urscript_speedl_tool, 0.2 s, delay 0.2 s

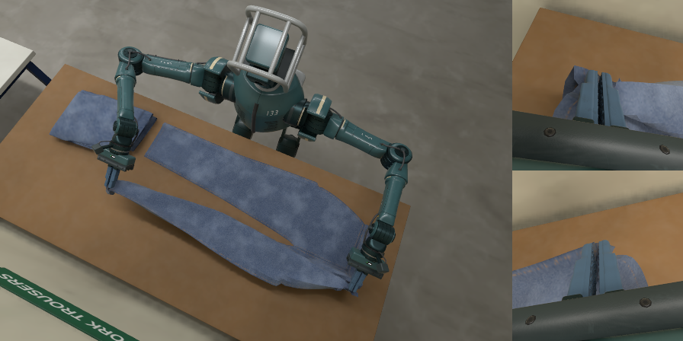R -513 950 270, -36 49 -79, -91 -1 41, 6. L 324 998 -71, -36 50 -79, -91 0 41, 3. Base. Camera 1181, 0 95 32, 100 0 0

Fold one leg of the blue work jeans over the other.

speedl(in_tool([-0.004, -0.015, -0.023, 0.00, 0.00, 0.00]), a=5) # right
rq_move(239) # right
speedl(in_tool([-0.002, 0.023, -0.019, 0.00, 0.00, 0.00]), a=5) # left
rq_move(253) # left
set_base([0.000, 0.000, 0.00])
